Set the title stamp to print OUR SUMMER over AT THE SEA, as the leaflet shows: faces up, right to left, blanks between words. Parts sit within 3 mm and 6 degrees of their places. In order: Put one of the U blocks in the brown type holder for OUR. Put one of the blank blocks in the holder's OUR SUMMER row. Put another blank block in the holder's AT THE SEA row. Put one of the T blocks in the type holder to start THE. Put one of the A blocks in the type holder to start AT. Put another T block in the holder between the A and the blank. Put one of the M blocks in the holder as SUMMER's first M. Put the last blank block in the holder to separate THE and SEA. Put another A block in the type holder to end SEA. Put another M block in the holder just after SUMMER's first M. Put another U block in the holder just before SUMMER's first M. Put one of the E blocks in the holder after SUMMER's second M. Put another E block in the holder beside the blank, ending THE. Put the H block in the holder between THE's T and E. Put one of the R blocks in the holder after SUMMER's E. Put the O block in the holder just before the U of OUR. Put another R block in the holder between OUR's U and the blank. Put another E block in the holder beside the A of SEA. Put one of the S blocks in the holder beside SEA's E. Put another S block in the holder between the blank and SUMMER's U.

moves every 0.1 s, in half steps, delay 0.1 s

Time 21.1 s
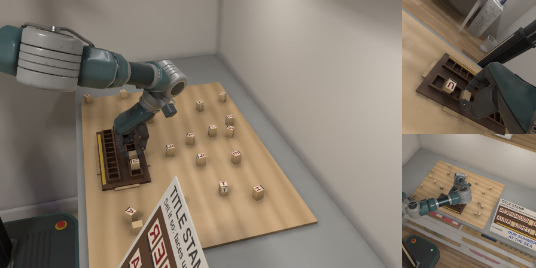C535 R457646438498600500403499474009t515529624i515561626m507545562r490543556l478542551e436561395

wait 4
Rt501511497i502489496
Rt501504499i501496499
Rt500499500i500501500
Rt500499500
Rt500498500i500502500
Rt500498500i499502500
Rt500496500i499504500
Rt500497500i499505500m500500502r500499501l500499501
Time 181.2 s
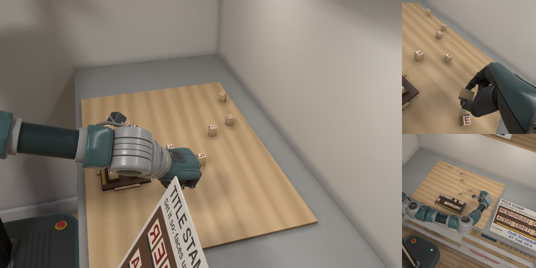C535 R489635399499597523579487560007t515531624i515563626m506544564r490541557l479541552e396565358

R507498524486460458500r500501499l500501499
R506500526486460458500
R507500524486460458500
R507500524486460458500
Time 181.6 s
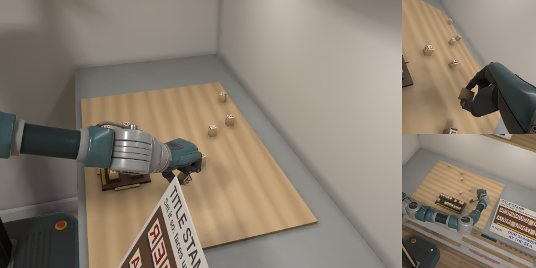C535 R492635404524596515551474582008t515531624i515563626m506545563r490542556l478542551e397566358

R508500523486460458500
R507500522486460458500
R507500522486460458500
R508502523486458458500
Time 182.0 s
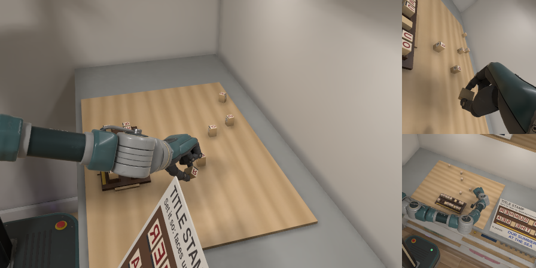C535 R495635408545588515521473594008t515531624i515563626m506545563r490542556l478542551e398567359

R509502521486458458500
R510502519486460458500e526506511
R509502521486460458500
R511500517489464462500
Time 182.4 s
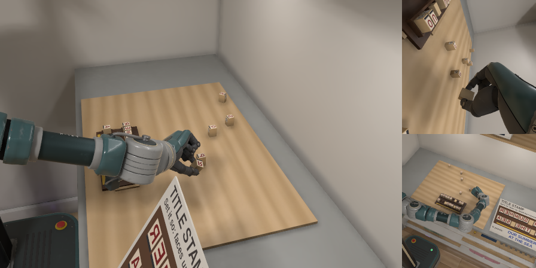C535 R498635413566571525480485597008t515531624i515563626m506545563r490542556l478542551e403569362

R506502514489470469500
R503500511492478477500
R502500508494486486500
R500524504497492494500
